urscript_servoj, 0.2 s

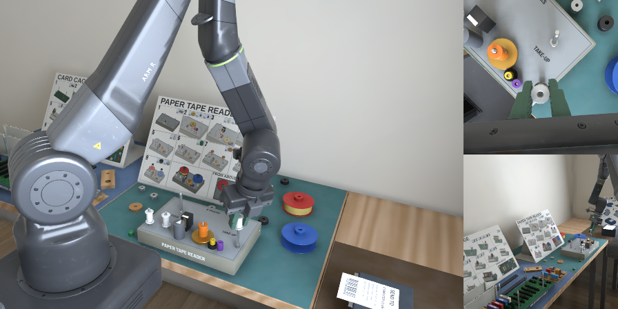R joints 35 45 105 38 34 -117, 382 -194 861, 21 27 -94, 77 -64 -1, 21. Torso joints 510. Base. Camera -298 -470 1389, 82 36 -43, 42 -91 4
servoj([0.6062, 0.7888, 1.8378, 0.6559, 0.5905, -2.0448])
rq_move(207)
set_torso([0.510])
set_base([0.000, 0.000, 0.0000])

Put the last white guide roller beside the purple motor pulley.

servoj([0.6052, 0.8011, 1.8357, 0.6664, 0.5822, -2.0555])
rq_move(255)
set_base([0.000, 0.000, -0.0001])
